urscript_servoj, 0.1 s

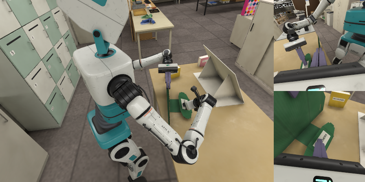R joints 23 47 -29 99 -95 71 -55, 464 -177 37, 15 65 -74, 98 -22 1, 0. L joints 48 6 -38 71 99 -100 105, 392 -84 169, -55 -72 -42, -79 61 -1, 1. Torso joints 376. Base. Camera -99 -632 776, 33 69 -65, 85 -51 -11
servoj([0.3963, 0.8266, -0.4985, 1.7330, -1.6555, 1.2314, -0.9660]) # right
rq_move(255) # right
servoj([0.8349, 0.0998, -0.6604, 1.2469, 1.7226, -1.7377, 1.8261]) # left
rq_move(252) # left
set_torso([0.376])
set_base([0.000, 0.000, 0.0000])

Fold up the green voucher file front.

servoj([0.3857, 0.8241, -0.5028, 1.7362, -1.6632, 1.2196, -0.9669]) # right
rq_move(175) # right
servoj([0.8324, 0.1009, -0.6589, 1.2499, 1.7211, -1.7334, 1.8217]) # left
rq_move(255) # left
set_base([0.000, 0.000, -0.0002])
